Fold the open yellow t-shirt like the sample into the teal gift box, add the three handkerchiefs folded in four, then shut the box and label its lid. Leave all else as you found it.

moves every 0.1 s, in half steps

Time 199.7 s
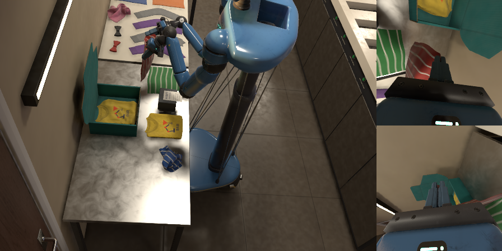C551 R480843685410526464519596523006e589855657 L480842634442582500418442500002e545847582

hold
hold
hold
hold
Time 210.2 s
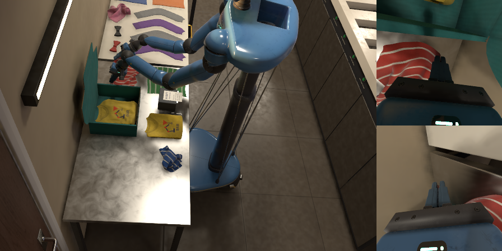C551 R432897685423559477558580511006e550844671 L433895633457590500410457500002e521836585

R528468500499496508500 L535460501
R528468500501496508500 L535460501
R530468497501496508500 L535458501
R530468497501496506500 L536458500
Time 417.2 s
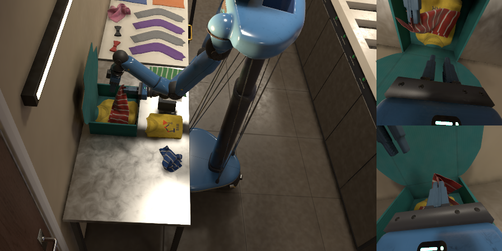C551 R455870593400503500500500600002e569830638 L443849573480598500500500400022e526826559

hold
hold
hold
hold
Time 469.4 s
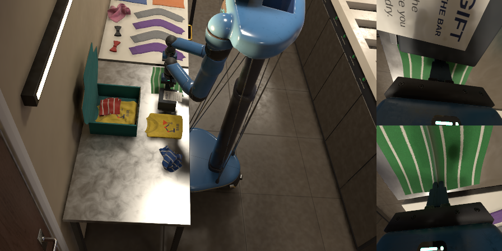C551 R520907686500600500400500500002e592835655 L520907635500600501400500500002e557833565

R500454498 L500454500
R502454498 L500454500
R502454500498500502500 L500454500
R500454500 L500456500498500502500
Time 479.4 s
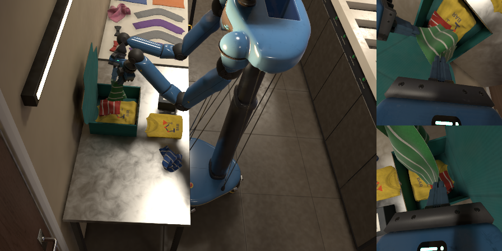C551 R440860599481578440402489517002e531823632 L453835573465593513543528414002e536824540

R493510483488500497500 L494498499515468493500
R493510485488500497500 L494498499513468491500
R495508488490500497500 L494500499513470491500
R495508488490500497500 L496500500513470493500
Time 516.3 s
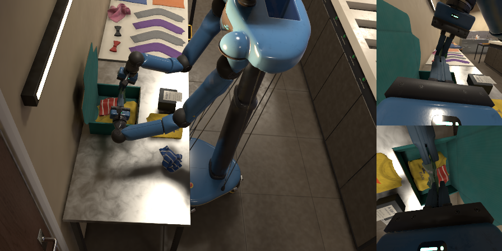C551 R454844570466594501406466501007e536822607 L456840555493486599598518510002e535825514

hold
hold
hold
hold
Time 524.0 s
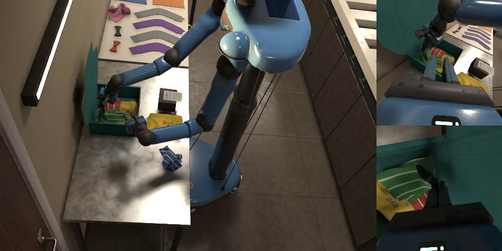C551 R425881567457590500410457501007e520810603 L468845530456534583589500546020e564834517

hold
hold
hold
hold
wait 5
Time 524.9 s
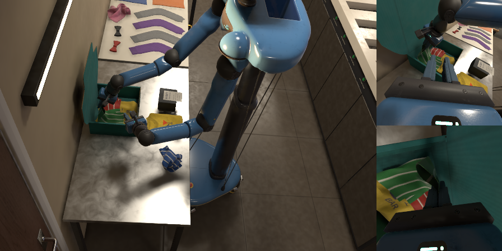C551 R425881567456590500410456501007e520810603 L468845529456534583589500546020e564834517

R500504500500500504500
R498512500501500506500
R498518500501500510500
R500520500499500514500
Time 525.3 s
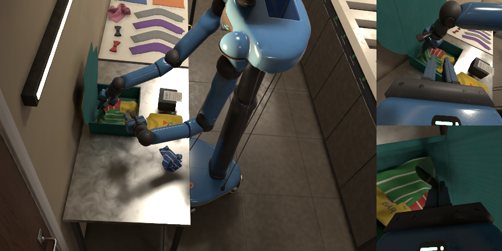C551 R425884567451587500413451500007e521811603 L468845529456534583589500546020e564834517

R504522500499500512500
R506520501501500510500
R512518503501500510500
R518518504499500508500
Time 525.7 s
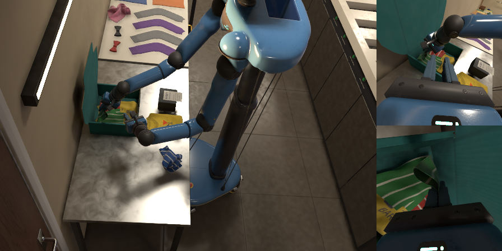C551 R427889568444583500417444500007e525815604 L468845529456534583589500546020e564834517

R520516502499500508500
R522514502501500506500
R524512504500500504500
R522508504
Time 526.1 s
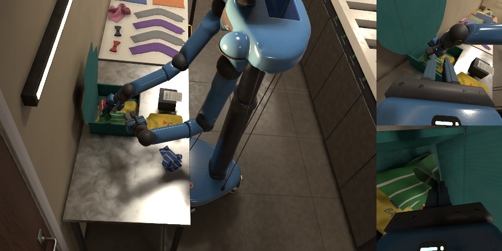C551 R431892568441581500419441501007e531819606 L468845529456534583589500546020e564834517

R524510502
R524508502
R526508502
R526510502
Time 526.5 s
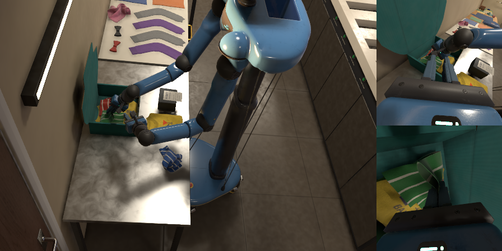C551 R437894569441581500419441501007e537823608 L468845529456534583589500546020e564834517

R524510502500500498500
R524512504
R522512502500500496500
R522514502
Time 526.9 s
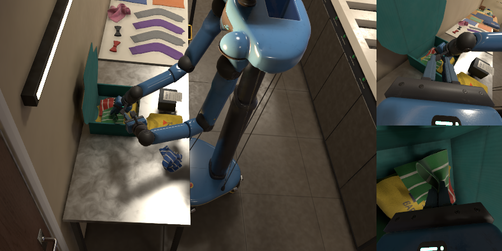C551 R442896569443582500418443500007e540825609 L468845530456534583589500546020e564834517

R518510502500500498500
R514508503500500498500
hold
hold
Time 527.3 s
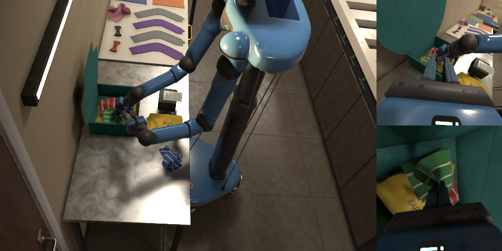C551 R444898570444583500417444500007e542826610 L468845529456534583589500546020e564834517

hold
hold
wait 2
R504504498500500498500
R506508499500500496500
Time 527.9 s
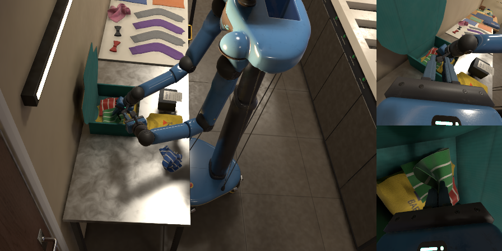C551 R444898570445583500417445500007e542826610 L468845529456534583589500546020e564834517

R506508501500500496500
R506508501500500496500
R504506500
hold
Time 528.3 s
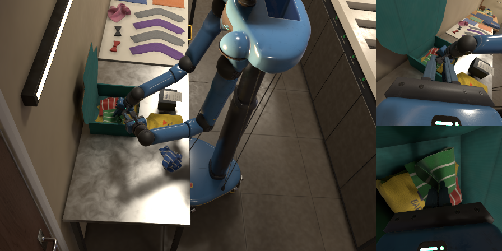C551 R446900570447585501415447500007e541825610 L468845529456534583589500546020e564834517

hold
R500498500500500500512
hold
hold
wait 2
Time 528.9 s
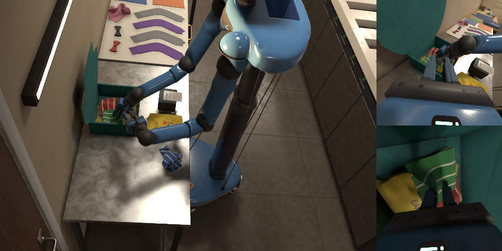C551 R446900570447585501415447500019e541825610 L468845529456534583589500546020e564834517

hold
hold
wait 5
R506494501
R510486499
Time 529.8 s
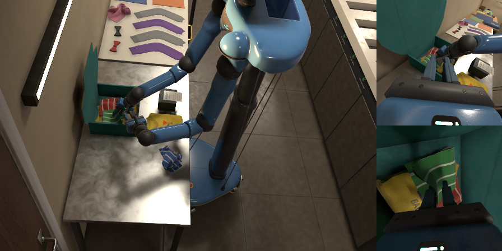C551 R446900570447585501415447500019e542826610 L468845529456534583589500546020e564834517

R516480499
R520474500
R522470500500500498500
R522470500
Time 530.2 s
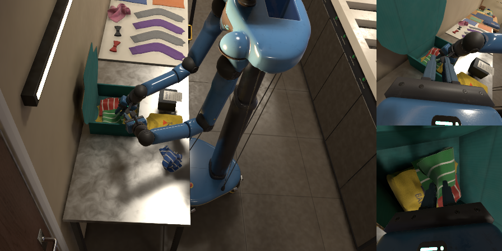C551 R450894570447585501415447500019e547828612 L468845529456534583589500546020e564834517

R520470500498500498500
R518472502498500496500
R512470503500500496500
R508468505501500494500
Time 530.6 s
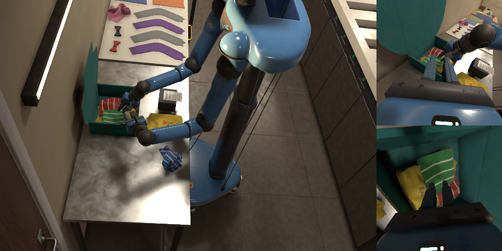C551 R454887570449586500414449500019e550829614 L468845529456534583589500546020e564834517

R505466507501500494500
R503464510501500494500
R503466514501502494500
R503466516501500494500
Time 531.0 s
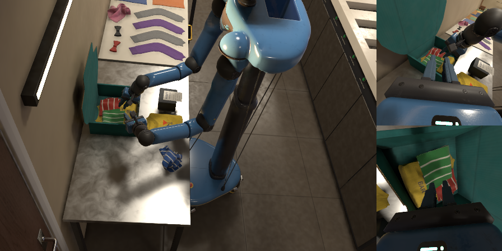C551 R455880572453588500412453501019e550829615 L468845529456534583589500546020e564834517

R505470516501500494500
R505472516501500494500
R506474519
R506476521500500498500
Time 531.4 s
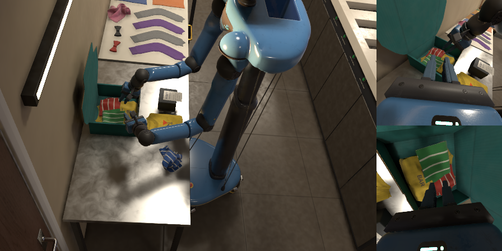C551 R456873576456590500410456500019e550830616 L468845529456534583589500546020e564834517

R508478523
R510478525500500498500
R509480529
R509482531500500498500
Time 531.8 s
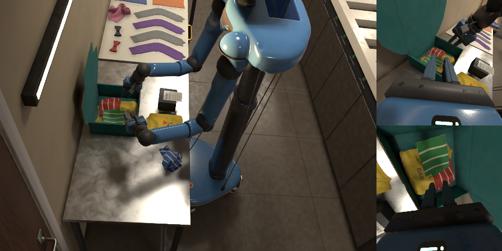C551 R458869582457591500409457500019e552831618 L468845529456534583589500546020e564834517

R511484531500500496500
R513484533
R510488527
R506492521
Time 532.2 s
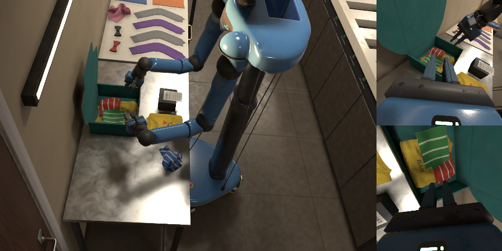C551 R460865588459591500409459500019e554832621 L468845530456534583589500546020e564834517

R505496511
hold
R500500500
hold
B500501500
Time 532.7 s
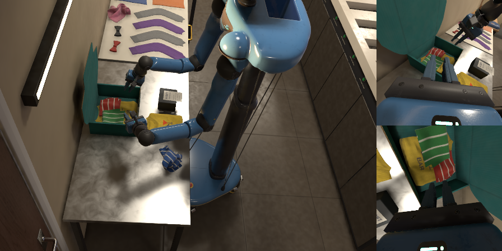C551 R460865590459591500409459500019e555832621 L468845529456534583589500546020e564834517

B500507500
B500516500
B500527499
B500537499
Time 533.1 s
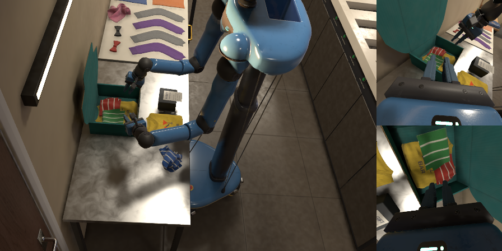C551 R460865584459591500409459501019e555832615 L468845525457535583589500546020e564834511

B500544499
B500548499
B500550499
B500549499
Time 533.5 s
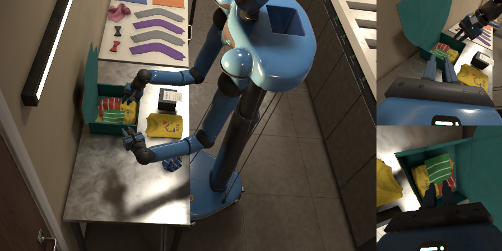C551 R460865562459591501409459501019e555832594 L467845502457534583589500546020e564834490

B500544499
B500537499
B500527500
B500517500
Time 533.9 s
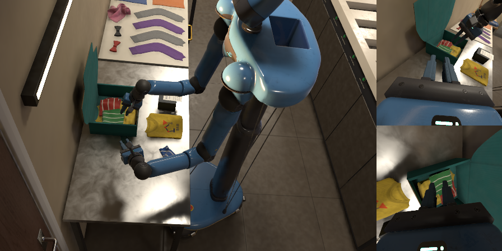C551 R460865546459591501409459501019e555832578 L467845485457534584589500546020e563834473

B500507500
hold
hold
hold
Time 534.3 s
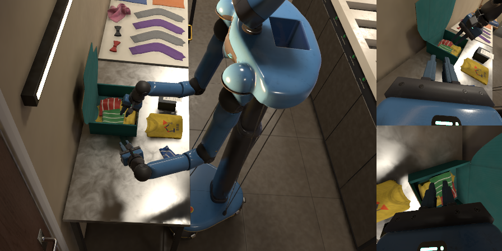C551 R460865545459591500409459501019e555832576 L467845485457534583589500546020e563834472

hold
hold
L508504499494502503523
L516508503485506507500
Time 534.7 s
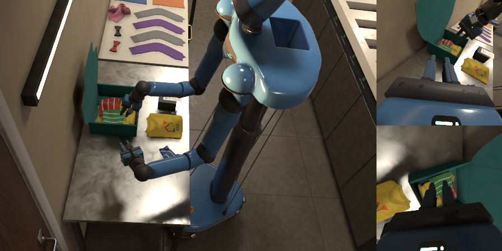C551 R460865544459591501409459501019e555832576 L468845484457535583589502545020e564834472

L523512510477508508500
L531514511471510512500
L533516509469510513500
L532518507467512513500
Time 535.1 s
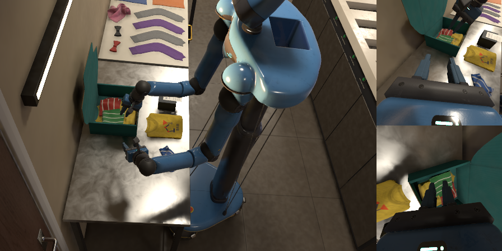C551 R460865545459591500409459501019e555832576 L474849487459548577591517537043e569834475

L532518505467512513500
L532518503469512513500
L532518505469512511500
L530518507469510511500
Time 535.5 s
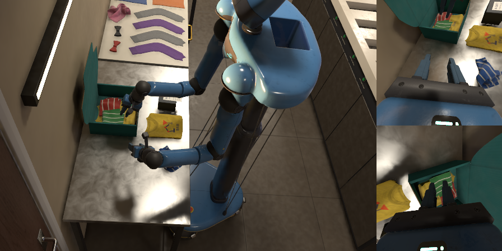C551 R460865545459591501409459501019e555832576 L481853487460563567591534522043e576835478

L530518505469510513500
L530518505469512513500
L528518502467512513500
L528518502467510513500
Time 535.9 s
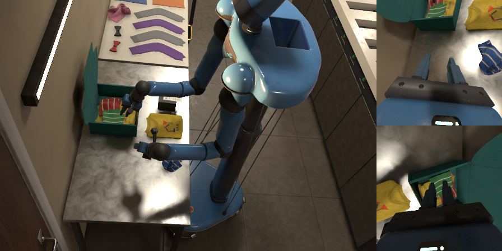C551 R460865545459591501409459501019e555832576 L487857488459574554588546505043e585834481

L528518500469510513500
L528518500469512511500
L530516503473518508500
L530516503478526504500
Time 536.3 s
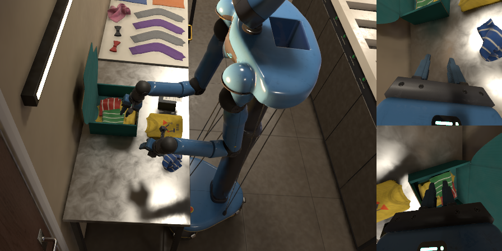C551 R460865545459591501409459501019e555832576 L494861489457581540584553484043e595832482

L530518503480530500500
L530520503480530500500
L530520503480528500500
L530518503478528500500
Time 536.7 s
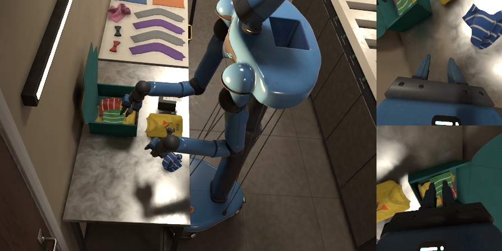C551 R460865545459591501409459501019e555832576 L500865489465587536577549458043e598832481

L528518500478530500500
L528520500480530500500
L528520500480530498500
L528520500480530500500
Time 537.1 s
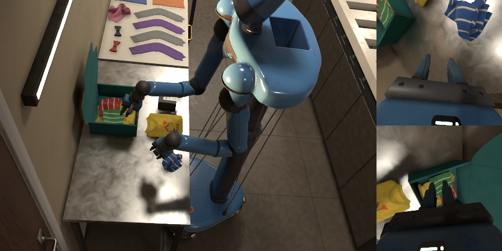C551 R460865545459591501409459501019e555832576 L506869490472592528564540434043e601831480

L528520500480530500500
L528520500478528500500
L528518500478528500500
L528518500480530500500
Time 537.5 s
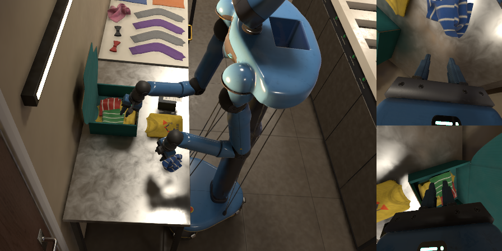C551 R460865545459591501409459501019e555832576 L512874490477596519547527416043e605830477

L528520500480530500500
L528522500480530498500
L530522501484532497500
L532522503490534495500
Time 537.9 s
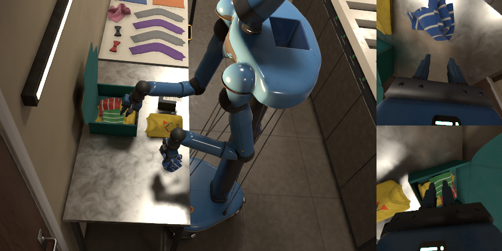C551 R460865545459591501409459501019e555832576 L519879490482598510525514404043e608828473

L532522505493534493500
L534522505491534493500
L534522503491534493500
L534522503493534493500
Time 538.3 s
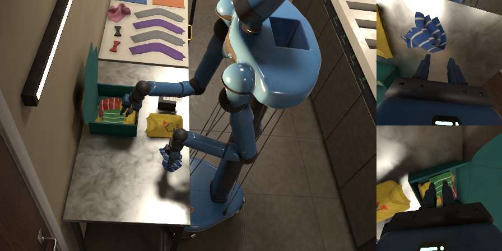C551 R460865545459591501409459501019e555832576 L526884491489599507500507400043e611827470

L532524503493534493500
L530524503490534495500
L528524502490534495500
L524524502493534493500
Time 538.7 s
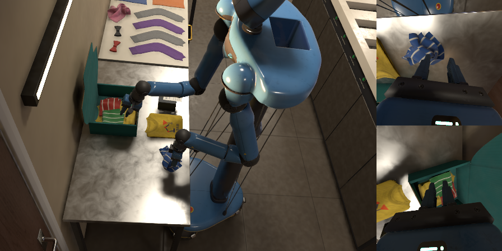C551 R460865545459591501409459501019e555832576 L533889491494600502474501403043e612826465

L520524502495534494500
L518524502496534496500
L518526502498536498500
L516526501498536498500
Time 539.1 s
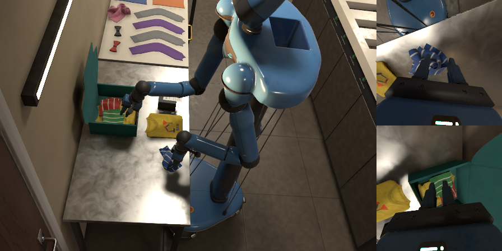C551 R460865545459591501409459501019e555832576 L537895492498600500449499414043e612825463

L514526501500536498500
L512526501500534498500
L510522501500528498500
L506516501500520498500
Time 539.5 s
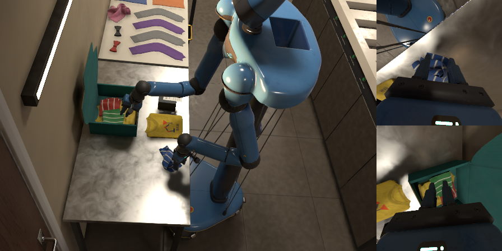C551 R460865545459591501409459501019e555832576 L540901492500600500429500430043e612825462

L502508500500510500500
hold
hold
L500498500500500500500
hold
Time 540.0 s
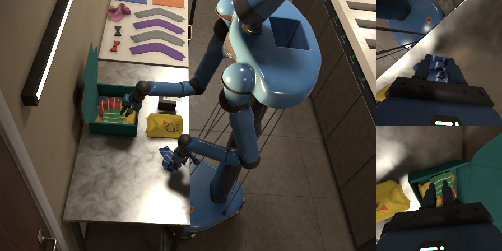C551 R460865545459591501409459501019e555832576 L540901492500600500426500433043e612825462

L500504500
L500508500
L500512500
L500514502
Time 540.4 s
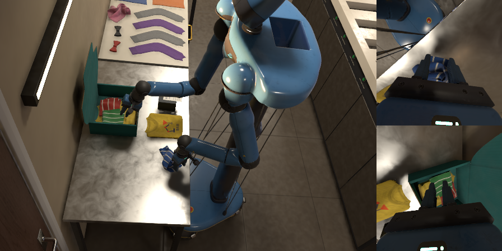C551 R460865545459591501409459501019e555832576 L540904492500600500426500433043e612825462

L500516502
L500516500
L500514500
L500514500
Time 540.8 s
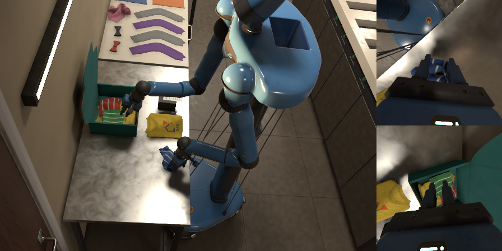C551 R460865545459591501409459501019e555832576 L540907492500600500426500433043e611826462

L500514502
L498516502
L496516504
L496514506
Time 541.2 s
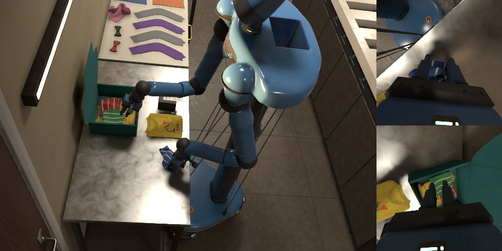C551 R460865545459591501409459501019e555832576 L539911493500600500426500433043e609827463

L495510508
L493506507
L496506506
L498508502
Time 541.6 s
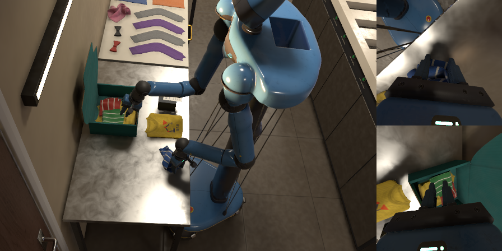C551 R460865545459591501409459501019e555832576 L538912494500600500426500433043e607827463

hold
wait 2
L500504500500500500497
hold
hold
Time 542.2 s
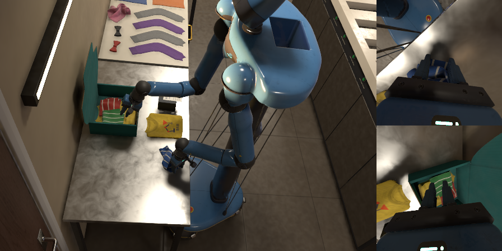C551 R460865545459591501409459501019e555832576 L538912494500600501426500433043e607827463

hold
L502504498498500500497
L502504498498500500497
hold
